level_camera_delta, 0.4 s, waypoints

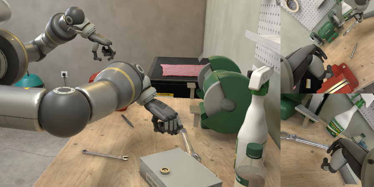R 81 369 763, 8 100 0, 88 -7 -46, 8, tips 14 24 91, 15 55 92, 5 36 62, -8 34 56, -18 33 50. L -134 219 1096, 10 99 -1, -99 10 13, 12, tips 14 -22 90, 14 -57 92, 5 -36 62, -8 -34 56, -17 -33 50. Camera 419, 0 30 95, 100 -1 0

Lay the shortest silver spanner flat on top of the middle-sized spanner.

R443493487498557500500t500500500i500500500m500500500r500500500l500500499 L500500500500500500501t500500500i500499500m500500499l499500499
